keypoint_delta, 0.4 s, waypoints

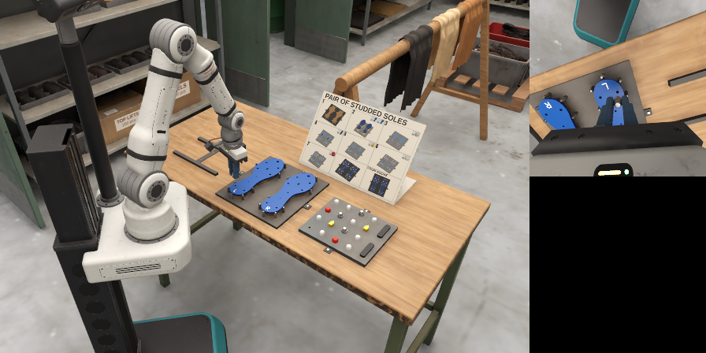R -108 946 1300, 1 100 1, -59 0 81, 15. Base. Camera 1022, 0 59 80, 100 0 0

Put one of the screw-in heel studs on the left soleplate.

R501524500491499513509500488 B500500500
